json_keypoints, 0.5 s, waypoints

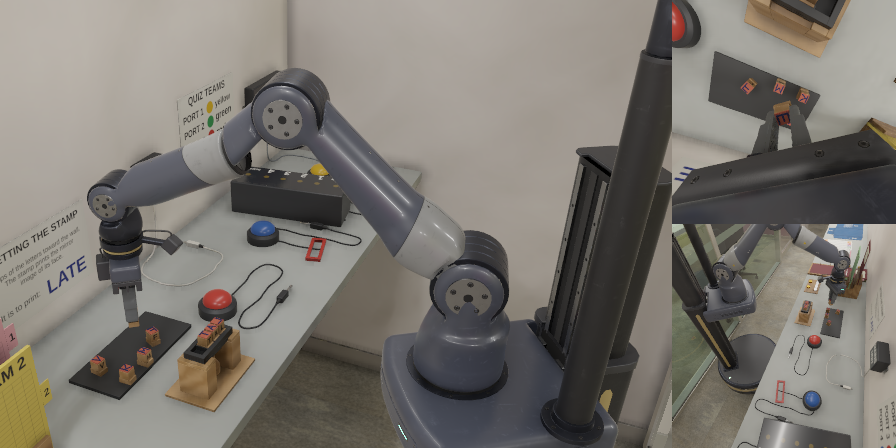R 579 -231 134, 0 0 -100, -8 100 0, 18. Base. Camera 466 809 853, -21 -85 -48, -98 22 3
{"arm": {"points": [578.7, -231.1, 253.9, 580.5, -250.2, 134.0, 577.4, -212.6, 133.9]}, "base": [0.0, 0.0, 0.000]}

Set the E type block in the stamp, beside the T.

{"arm": {"points": [499.8, -176.0, 272.4, 506.2, -183.3, 152.4, 491.6, -169.8, 152.5]}}
